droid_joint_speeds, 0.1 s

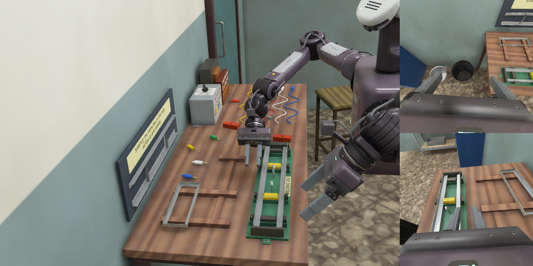R joints 104 58 -120 116 -23 26 -114, 438 -47 104, -1 80 -60, 100 1 0, 26. L joints 100 140 -44 144 -83 30 -77, 266 437 302, 68 5 -73, -1 -100 -8, 110. Torso joints 694. Base. Camera 274 1242 854, 23 -87 -44, -97 -21 -9

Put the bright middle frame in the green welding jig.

[-0.14, -0.53, 0.18, -0.70, 0.07, 0.35, 0.06, 0.63, 0.01, 0.01, 0.01, 0.01, 0.00, 0.01, 0.00, 0.00, 0.001, 0.000, 0.000, 0.00]
